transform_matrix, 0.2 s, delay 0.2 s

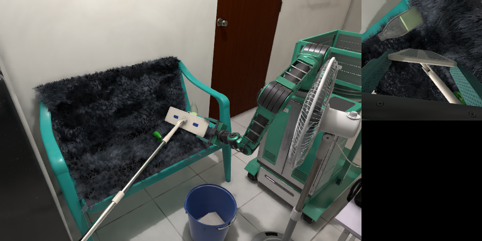R 666 -404 515, -4 -97 -24, 62 17 -77, 110. Camera 1495 494 1331, -50 -68 -53, -81 59 0
matrix: -0.786 0.616 -0.042 0.666 0.183 0.168 -0.969 -0.404 -0.590 -0.769 -0.245 0.515; gripper: 0.110

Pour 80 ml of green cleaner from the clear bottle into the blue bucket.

matrix: -0.874 0.481 -0.071 0.666 0.170 0.166 -0.971 -0.405 -0.455 -0.861 -0.227 0.525; gripper: 0.090
